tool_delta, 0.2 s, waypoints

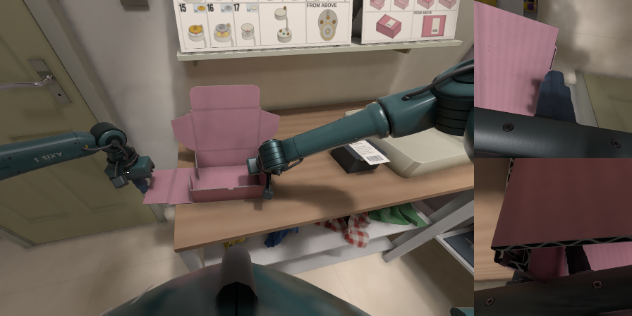R 87 440 417, 1 82 57, -99 11 -13, 25. L -297 461 349, 7 100 1, -99 7 -10, 0. Base. Head 0 43. Camera 468, 0 68 73, 100 0 0

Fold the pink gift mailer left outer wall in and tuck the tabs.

R512500512503498500499 L500492490525501501502 B500500500
